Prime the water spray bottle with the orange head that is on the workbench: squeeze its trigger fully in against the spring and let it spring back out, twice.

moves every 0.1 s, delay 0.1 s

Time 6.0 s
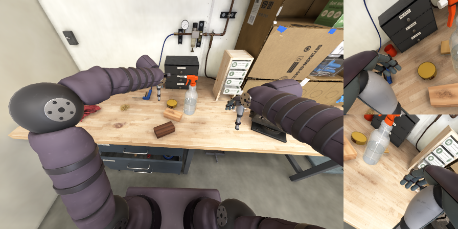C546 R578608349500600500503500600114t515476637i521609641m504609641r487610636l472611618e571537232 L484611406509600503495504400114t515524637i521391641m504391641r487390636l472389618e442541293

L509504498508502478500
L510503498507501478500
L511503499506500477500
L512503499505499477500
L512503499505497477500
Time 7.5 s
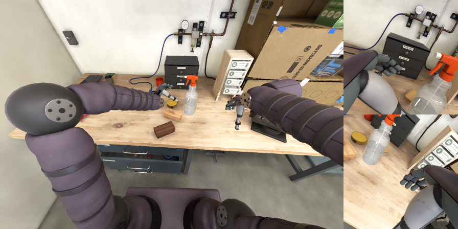C546 R578608349500600500503500600114t515476637i521609641m504609641r487610636l472611618e572537232 L506613406579551535530517406114t515524637i521391641m504391640r487390636l472389618e443540292

L520500494502482485500
L520500494502482486500
L520500494502481488500
L520499493502480489500
L520498493503479490500
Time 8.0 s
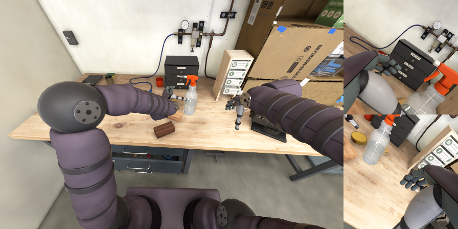C546 R578608349500600500503500600114t515476637i521609641m504609641r487610636l472611618e571537232 L515612405575531559559509420114t515524637i521391641m504391640r487390636l472389618e455540293

L520497493503479490500
L520498493504479491500
L520497493504479492500
L520497493505478493500e541512504
L519497493505478494500e542514504
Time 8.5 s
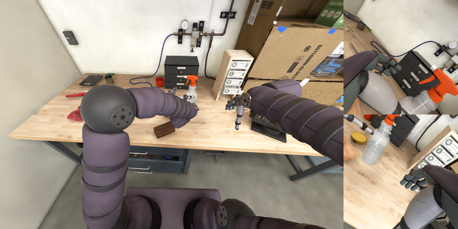C546 R578608349500600500503500600114t515476637i521609641m504609641r487610636l472611618e571537232 L522611404555518581582503443114t515524637i521391641m504391640r487390636l472389618e470542295

L519497493506478495500
L519497494506478496500
L519497495507478496500
L519497495507478497500
L517497495507480498500
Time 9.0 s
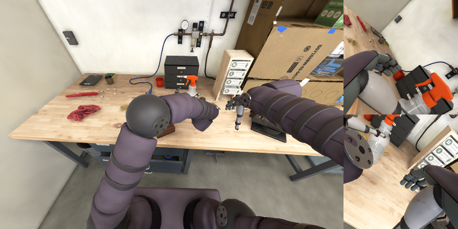C546 R578608349500600500503500600114t515476637i521609641m504609641r487610636l472611618e571537232 L529609403526507596596501474114t515524637i521391641m504391640r487390636l472389618e488550297

L514497495506483498500
L509497496505489499500
L504498497503494499500
L501499499
R498499499
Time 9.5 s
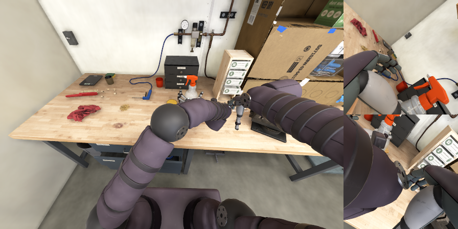C546 R578608349500600500503500600114t515476637i521609641m504609641r487610636l472611618e571536232 L533608401507500600600500493114t515524637i521391641m504391640r487390636l472389618e500559300

hold
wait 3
L498498498
hold
L498498498
hold
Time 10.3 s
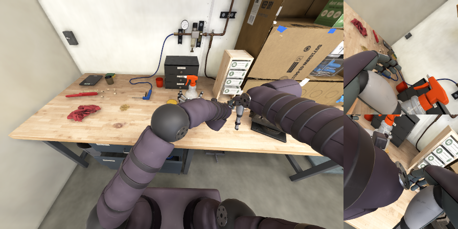C546 R577608349500600500503500600114t515476637i521609641m504609641r487610636l472611618e571537232 L533608401507500600600500493114t515524637i521391641m504391640r487390636l472389618e500559300

hold
L498495512500502500500t500494502i500507500m500507500r500507500l501505503
L498492526500505500500t500489502i500512500m500512500r500512500l501510503
L499492540500506500500i500512500m500512500r500512500l500510502
L502495545500505500500t500494500i500505500m500505500r500505500l500505500
L502497540500503500500t500495500i500505500m500505500r500505500l500503499
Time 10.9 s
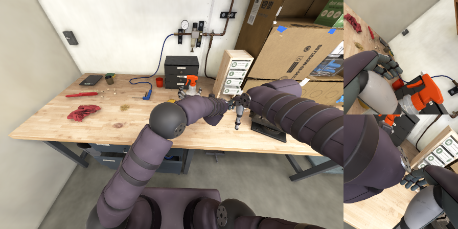C546 R577608349500600500503500600114t515476637i521609641m504609641r487610636l472611618e571536232 L533606409511500599599500489098t515514640i521402641m504402640r488401636l473399621e498560302

L502498530t500495501i500503500m500502500r500504500l500504500
L501498516t500484502i500509500m500505500
L500499506t500495501i500502500m500501500
L500499501t500488501i500506500m500504500
Lt500508498i500497500m500501500
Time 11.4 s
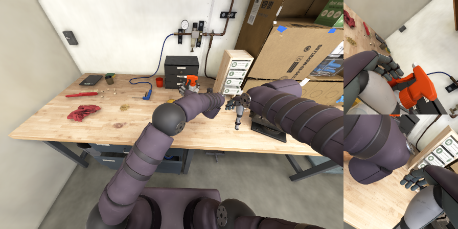C546 R577608349500600500503500600114t515476637i521609641m504609641r487610636l472611618e571536232 L535606421513500599599500487079t515502641i521410641m504407640r488406636l473404621e499565308

Lm499500500
Lm500499500
Lt500489500i500512500m500512500r500512500l500511500
Lt500487500i500512500
Lt500488500i500512500m500512500r500512500l500511499
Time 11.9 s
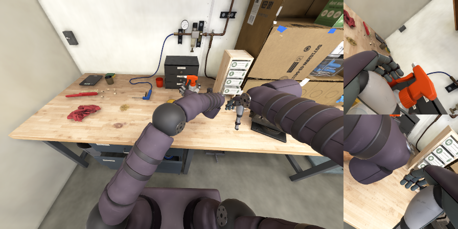C546 R577608349500600500503500600114t515476637i521609641m504609641r487610636l472611618e571536232 L535606421513500599599500487072t515502640i521415641m504414641r488413636l473411621e499566308

Lt500491500i500512500m500498500r500512500l500511500
Lt500503500i500504500m500501499r500508500l500507500
Lt500489500i500506499m500505499r500502500l500503500
Lt501473497i499514496m500510498
Lt502461494i499520495m500512498
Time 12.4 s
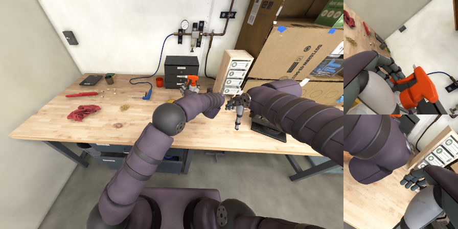C546 R577608349500600500503500600114t515476637i521609641m504609641r487610636l472611618e571537232 L535606421513500599599500487063t515497640i521421641m504417640r488426636l473422621e499566308

Li499520495
L499498498t501466492i499525494m501512498r500505500l500504500
Li499527493l500505500
L500498499t500470492m501510498r500505500l500505500
L501498499
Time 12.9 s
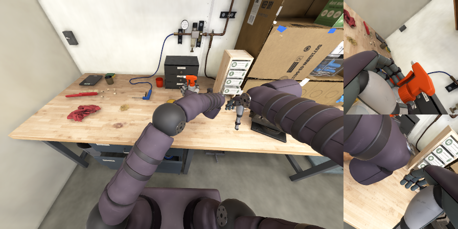C547 R576607347500600500503500600114t515476637i521609641m504609641r487610636l472611618e569535230 L533605419513500599599500487045t516485639i520424640m504426640r488429636l473426621e497564306

L502498499
hold
hold
hold
L499498498
